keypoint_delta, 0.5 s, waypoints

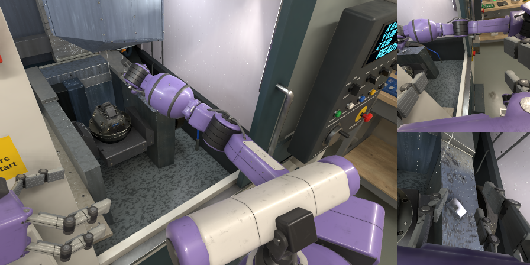R -194 630 997, -11 60 79, 87 -33 37, 58. L -174 419 294, 63 36 69, 75 -4 -67, 128. Camera 692, 5 66 75, 100 -7 0

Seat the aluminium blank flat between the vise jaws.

R502532507498500500498501501 L500500501
